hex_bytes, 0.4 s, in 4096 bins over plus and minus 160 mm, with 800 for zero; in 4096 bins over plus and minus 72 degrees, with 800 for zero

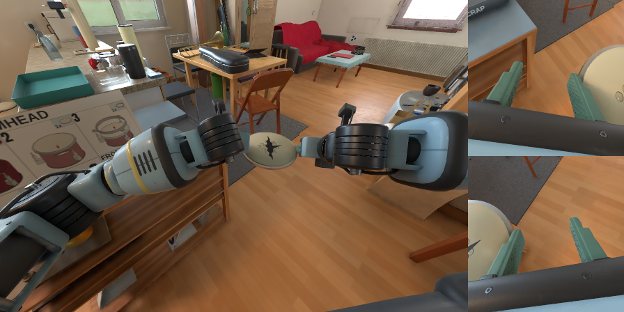R 229 312 353, 10 67 73, 99 -1 -13, 60. L -15 313 379, 4 68 74, 100 2 -6, 59. Base. Head -8 44. Camera 455, 0 69 72, 100 0 0

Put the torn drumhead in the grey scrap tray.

8008008008008008006EB80080080080080080070B90C6CF851800800
